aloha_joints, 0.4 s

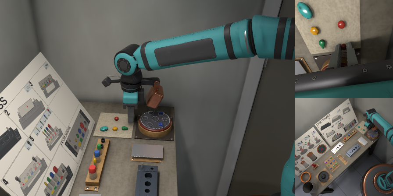R joints 8 1 112 0 67 152, 634 -79 21, 0 0 -100, 35 -94 0, 14. Camera 331 665 619, 26 -80 -54, -94 -33 3
[0.137, 0.010, 1.952, 0.001, 1.175, 2.651, 0.13]

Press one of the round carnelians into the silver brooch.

[0.140, -0.004, 1.935, 0.001, 1.206, 2.646, 0.00]
